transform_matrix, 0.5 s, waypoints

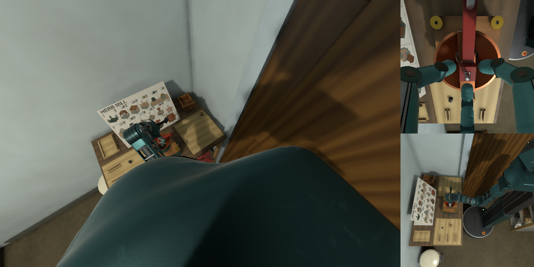R 462 -6 1008, 0 -7 -100, -88 48 -4, 35, tips 0 -27 152, 23 13 152, -21 12 151. Base. Camera 82 -34 1681, 38 -25 -89, -55 -84 0
matrix: -0.478 -0.878 0.002 0.462 -0.876 0.477 -0.074 -0.006 0.064 -0.037 -0.997 1.008; gripper: 0.035; thumb: 0.000 -0.027 0.152; index: 0.023 0.013 0.152; middle: -0.021 0.012 0.151
base: 0.000 0.000 0.000

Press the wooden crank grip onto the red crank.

matrix: -0.479 -0.878 0.002 0.461 -0.876 0.477 -0.074 -0.003 0.064 -0.037 -0.997 1.030; gripper: 0.041; thumb: 0.000 -0.029 0.152; index: 0.025 0.014 0.152; middle: -0.025 0.014 0.152
